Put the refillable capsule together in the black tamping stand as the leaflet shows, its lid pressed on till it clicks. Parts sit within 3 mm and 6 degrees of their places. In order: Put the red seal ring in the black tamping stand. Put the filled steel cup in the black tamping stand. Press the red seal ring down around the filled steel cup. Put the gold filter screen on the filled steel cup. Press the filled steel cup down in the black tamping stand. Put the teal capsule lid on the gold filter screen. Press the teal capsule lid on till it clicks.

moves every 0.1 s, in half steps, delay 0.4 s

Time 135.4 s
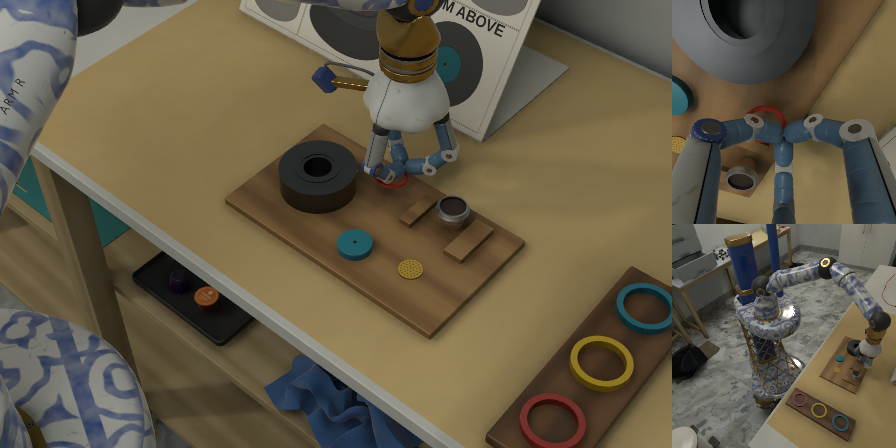C548 R518702457500600500570500571003t500490632i508505633m491505633e446618427

R450504506
R473504503
hold
hold
hold
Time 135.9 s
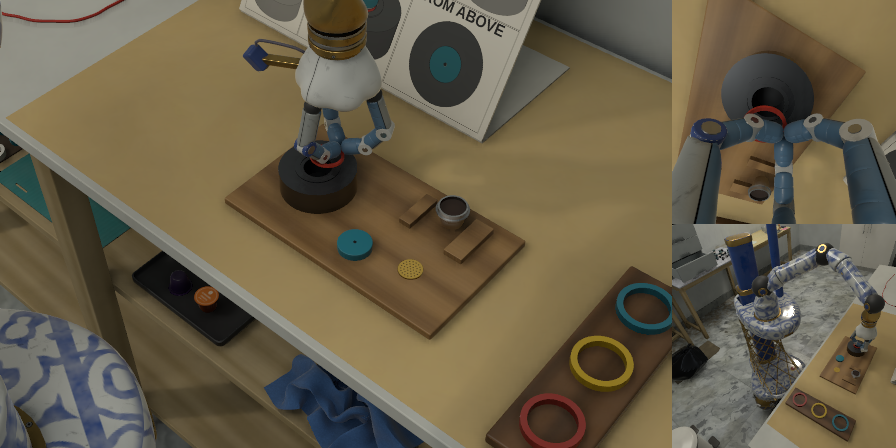C548 R500699459501600501570499571003t500490632i508505633m491505633e430611427

R501508501
R501516501
R501518501
R500514500i500499499
Rt500501500
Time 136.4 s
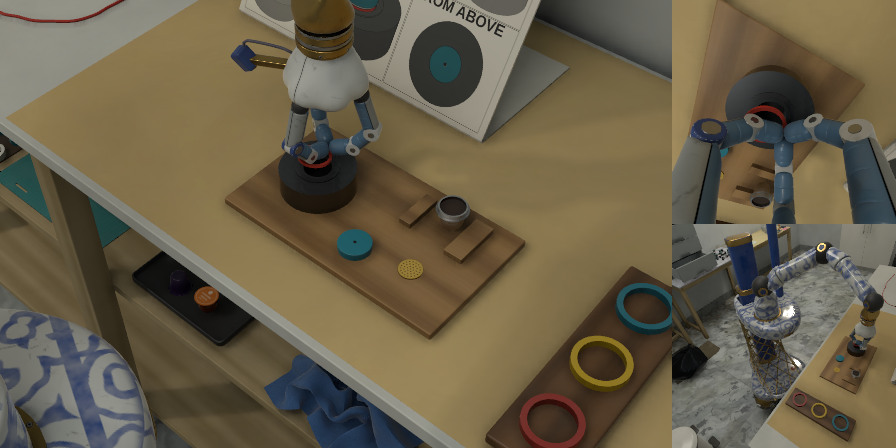C548 R499700459500600500570500571003t500490632i508505633m491505633e429611427

Rt500499500i501500500m499500500
Rt500498500i501501500m499501500
Rt500497500i502501500m498501500
Rt500496500i504503500m496502500
Rt500495500i505503500m496503500
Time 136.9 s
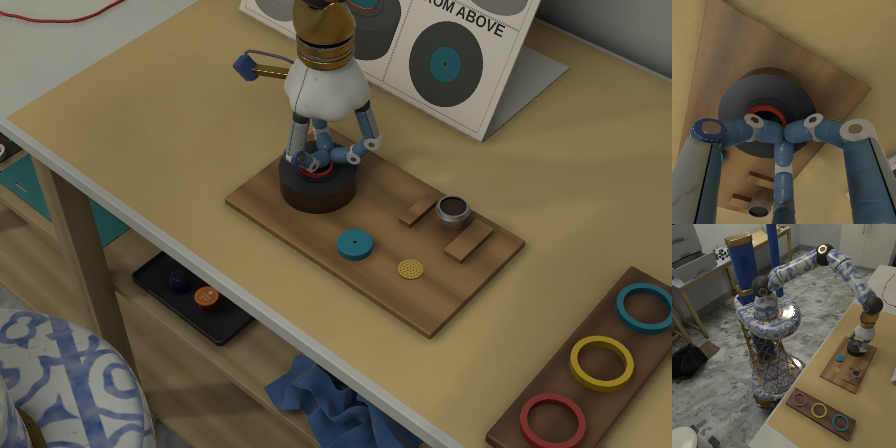C548 R499702459500600500570500571003t500490632i508505633m491505633e430613428

R500500500
Rt500498500
hold
Rm499500500
hold
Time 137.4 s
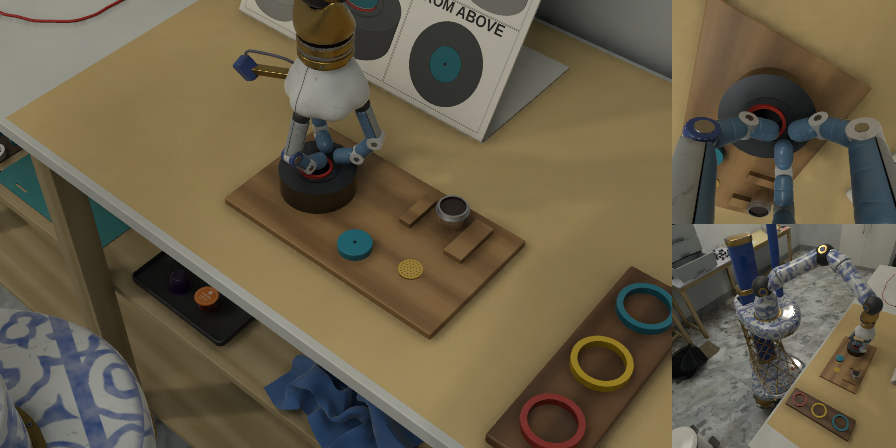C548 R499702459500600500570500571014t500485632i513508633m487507632e430613428

hold
R511486495t500495500i505503500m495503500
R526474487t500489501i510505500m490506500
R547476472t500485501i513507500m487508500
R568486461i510506500m490506500
R581492454t500494500
R583496451t500498499
R581498451
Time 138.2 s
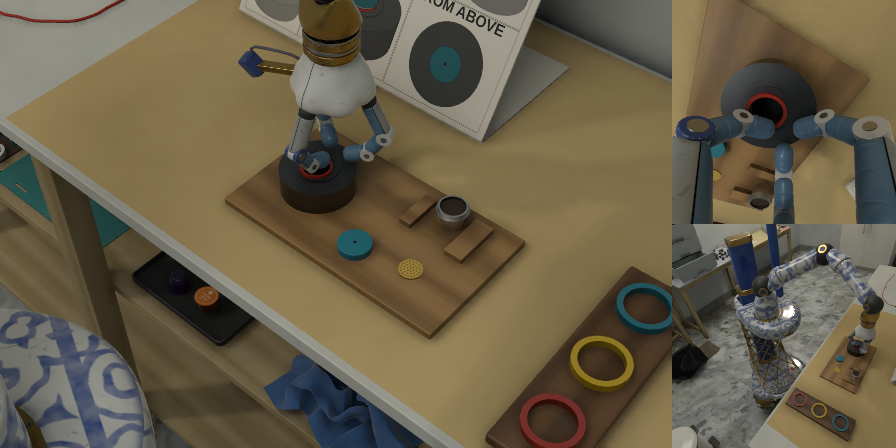C548 R503699458500600500570500571030t500477633i519511633m480511633e434612427

R581500454
R566502462
R547504472
R524502485
hold
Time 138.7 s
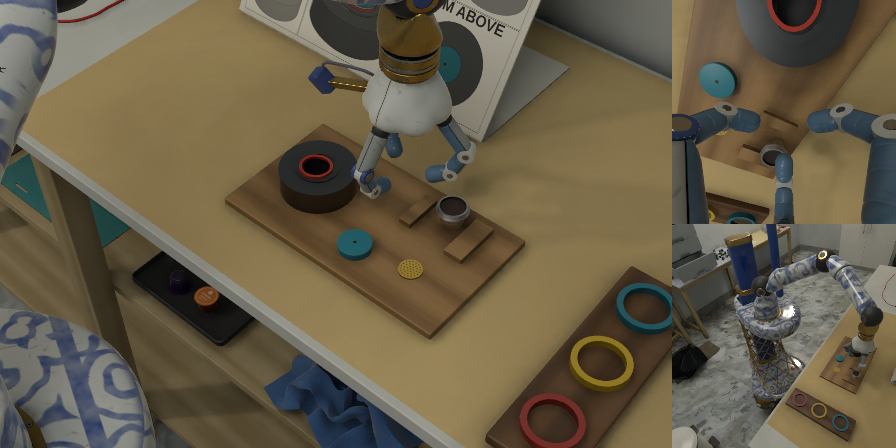C548 R522698446500600500570500571048t500468633i527516633m473516633e448613424

R500500500
hold
R500502500
R500508500
R501516501
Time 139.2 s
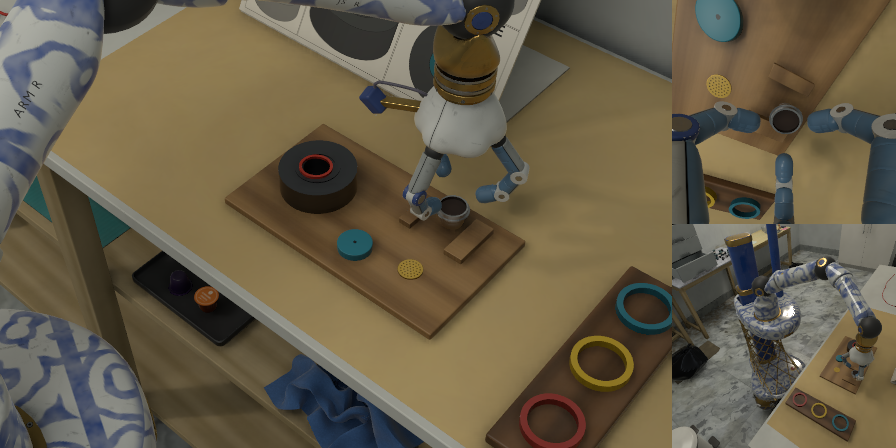C548 R533698440500600500570500571048t500468632i527516633m473516633e457616422

R501524501
R500526500
R500520500
R500512500
R500506500
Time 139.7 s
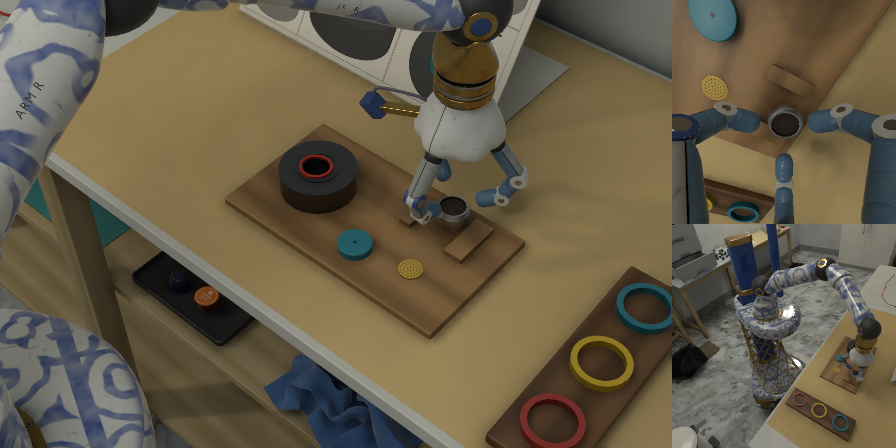C548 R533702441500600500570500571048t500468632i527516633m473516633e457618422

hold
hold
Rt500504500i496497500m504497500
hold
Rt500504500i496497500m504497500
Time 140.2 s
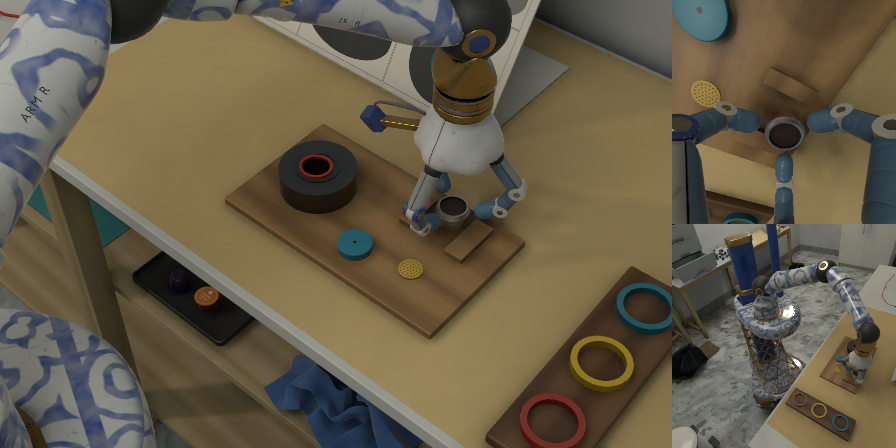C548 R533705441500600500570500571048t500468632i527516633m473516633e458619422

Rt500504500i496498500m504498500
Rt500506500i495498500m504498500
Ri495498500m504498500
Ri496497500m504498500
Rt500503500i500499500m501500500
Rt500500499i497498498m503499498
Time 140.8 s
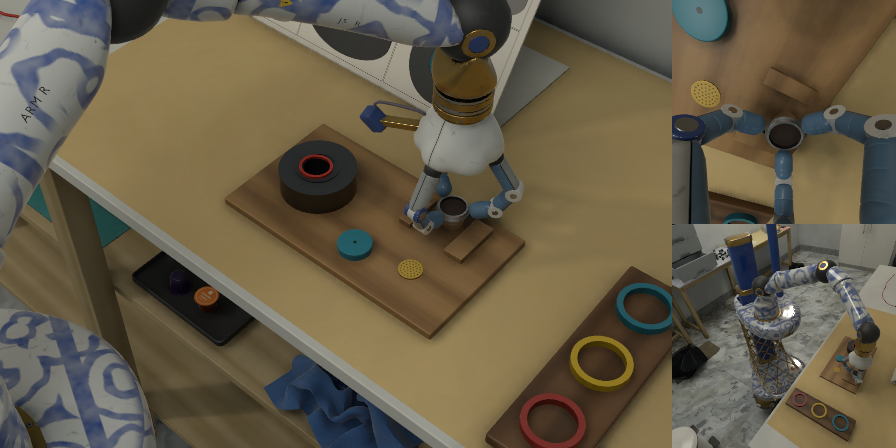C548 R533705441500600500570500571035t500475632i522512633m478512633e458619423

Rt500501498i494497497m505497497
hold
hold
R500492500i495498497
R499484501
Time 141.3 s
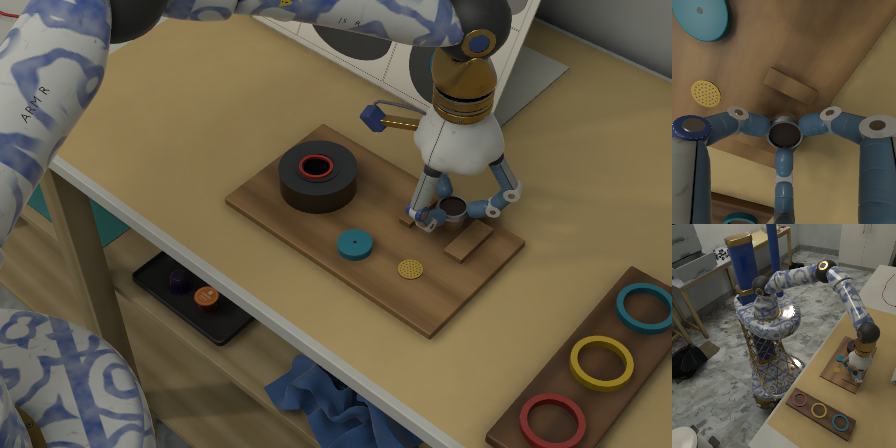C548 R533705441500600500570500571031t500477632i520511633m479512633e458619423

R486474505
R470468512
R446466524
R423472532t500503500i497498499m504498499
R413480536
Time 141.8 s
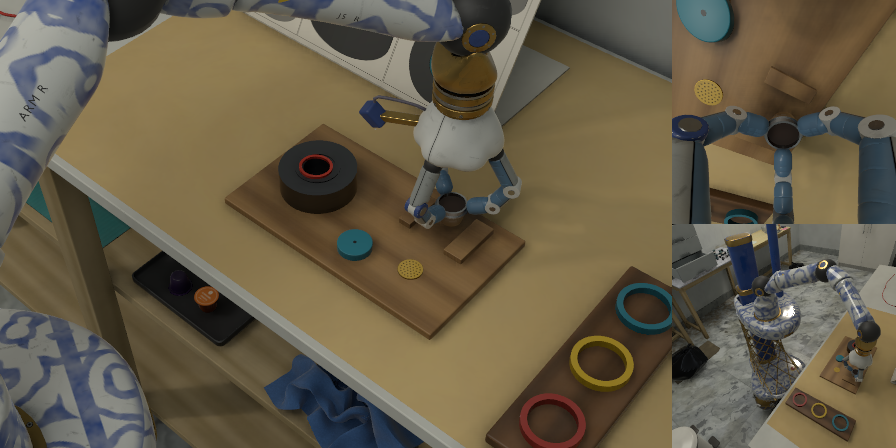C548 R532702441500600500570500571031t500476632i520511633m479511633e456618422

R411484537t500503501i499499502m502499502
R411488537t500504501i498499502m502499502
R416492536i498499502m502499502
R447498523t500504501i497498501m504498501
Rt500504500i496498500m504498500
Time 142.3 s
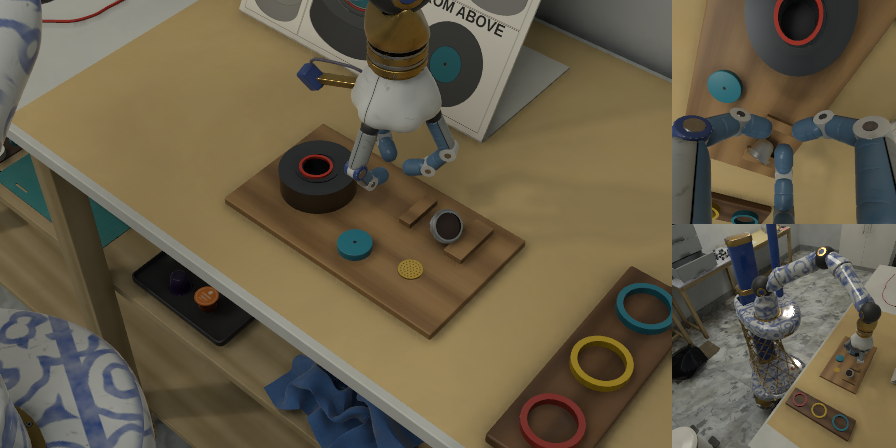C548 R513695449501600500570499571020t500480632i514508631m485508631e439610425

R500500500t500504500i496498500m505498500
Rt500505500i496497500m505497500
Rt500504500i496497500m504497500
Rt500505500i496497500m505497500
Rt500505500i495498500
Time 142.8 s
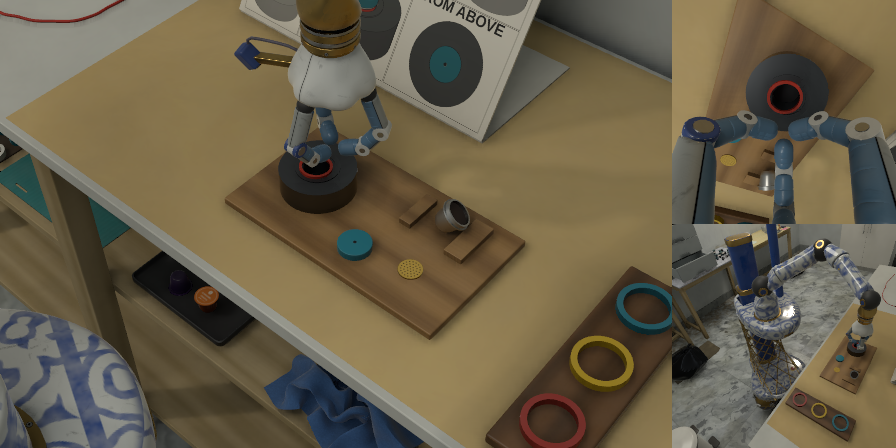C548 R501694454500600500570500571011t500485633i511506633m489506633e429608425

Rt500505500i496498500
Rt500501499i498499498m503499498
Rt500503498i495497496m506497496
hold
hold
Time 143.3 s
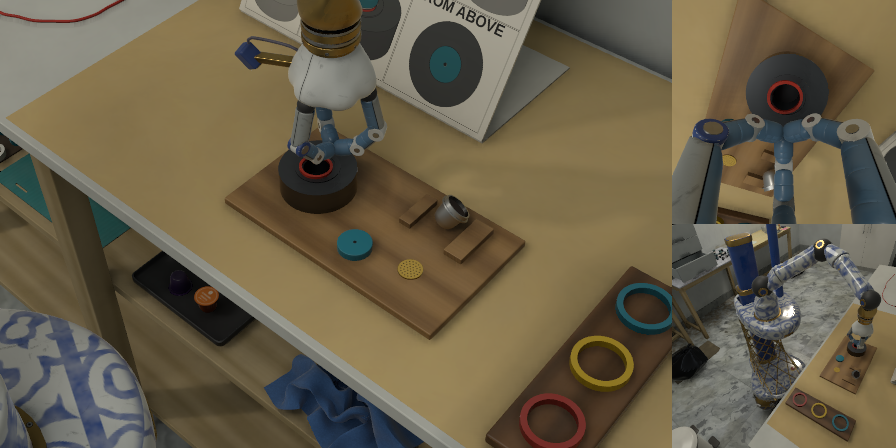C548 R501694454500600500570500571000t500492633i507504634m494503634e429608425

Rt500503498
hold
R506498497t500501498i496499497m504498497
R519492491500496500500t500492500i505504499m494504499
R534490484500490500500t500483500i516510499m483510499
R550496477500480500500t500479501i519512499m481511499
R557502476500472500500t500483501i517510500m483510500
R557506476500468500500
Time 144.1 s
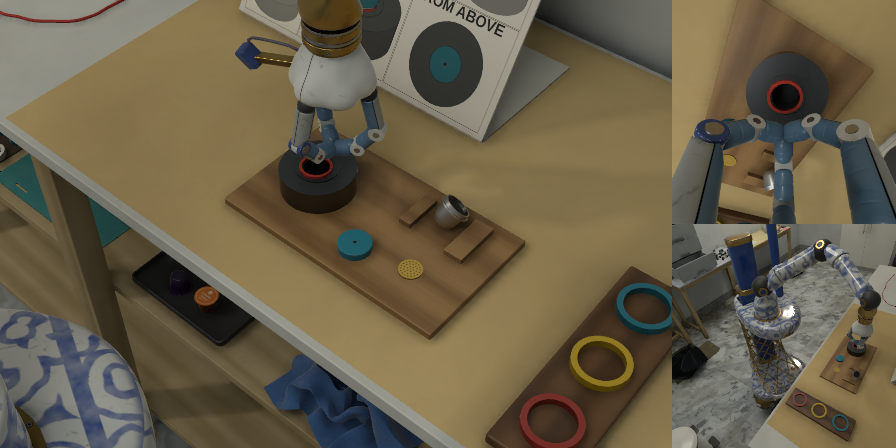C548 R502694454500600500570500572000t500492633i507503633m494503634e431608425

R553506477501468499500
R550506477501468499500
R552508476500468500500t500500499
R557510476500468500500
R554512476500472500500
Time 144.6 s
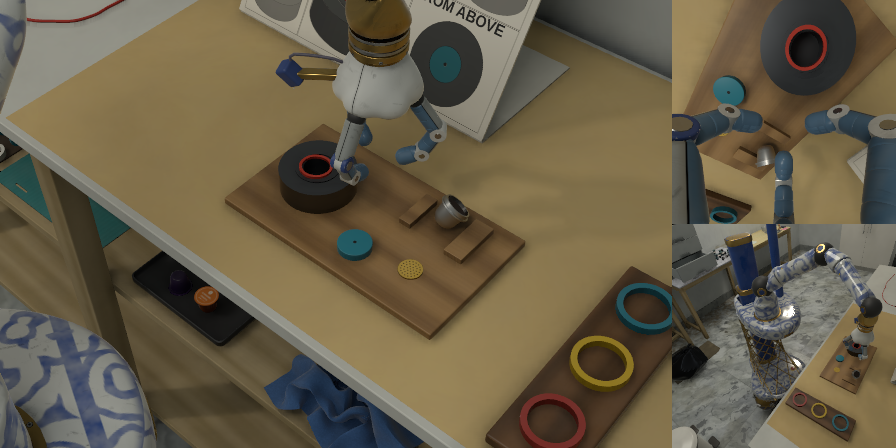C548 R514694449500600500555500584045t500469634i526515632m474515633e441608424

R547510480501480499500
R532506487501488499500
R516504493
hold
hold
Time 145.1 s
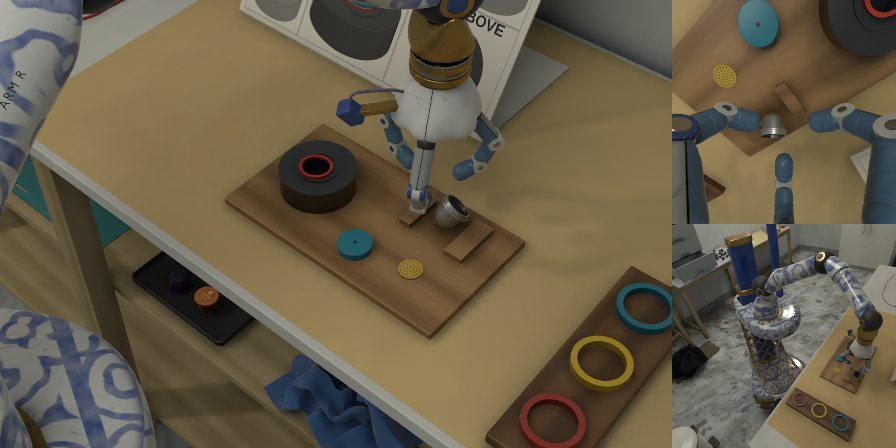C548 R530697442499600499527501596048t500468633i528516633m472516633e456612420

hold
R500512500
R503526500
R503536500
R500538500
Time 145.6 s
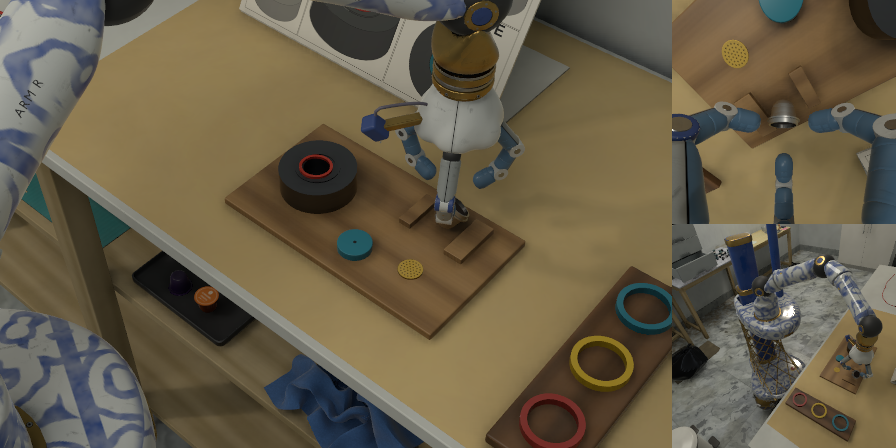C548 R533697441500600500523500597048t500468633i528516633m472516633e458613420

R500534500
R500524500
R496512498
R492504497
R492498497
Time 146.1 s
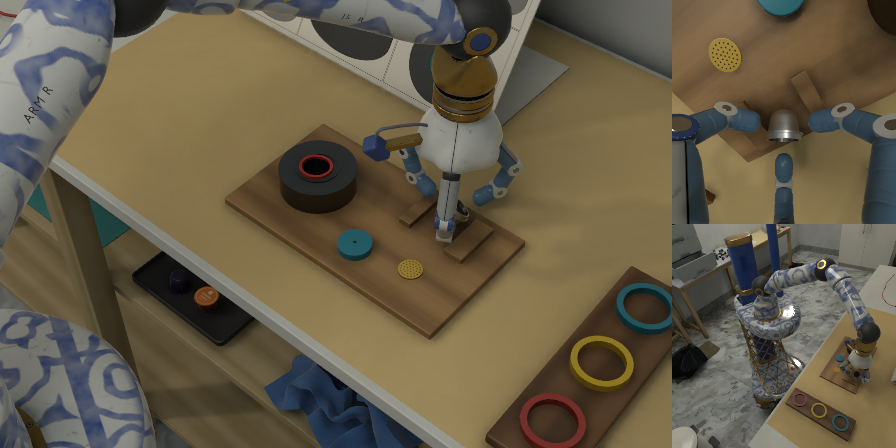C548 R533705441500600500523500597048t500468633i528516633m472516633e459617421

R492494497
R492492497
R493490498
R493488498
R493488498
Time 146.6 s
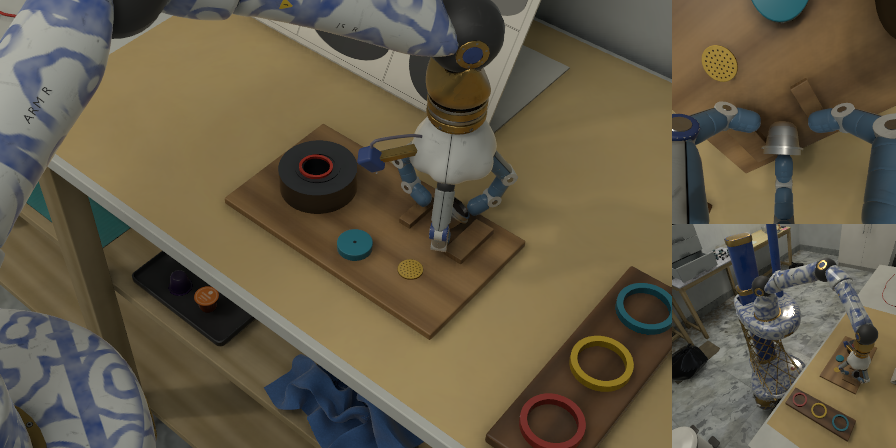C548 R532707440500600500523500597048t500468633i528516633m472516633e458617421

R496492498
hold
hold
R497500500
Rt500502500i497498500m502499500
